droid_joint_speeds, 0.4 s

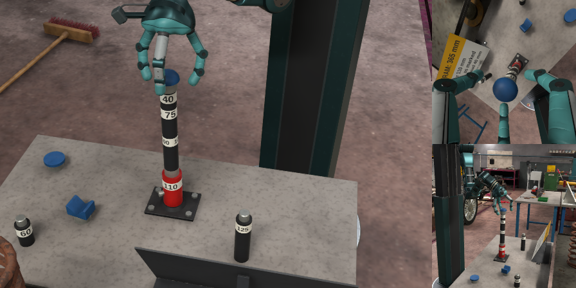R joints 27 9 120 36 -83 146, 487 -100 340, 28 9 -96, -91 -30 -29, 84, tips 0 -50 153, 44 25 153, -44 25 152. Torso joints 802. Base. Camera 1234 384 924, -68 -35 -64, -46 89 2

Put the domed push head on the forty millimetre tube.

[0.00, 0.24, 0.25, -0.01, -0.40, 0.29, 0.43, 0.000, 0.000, 0.000, 0.000, 0.000, 0.000, 0.000, 0.000, 0.000, 0.000, 0.000, 0.000, 0.000]
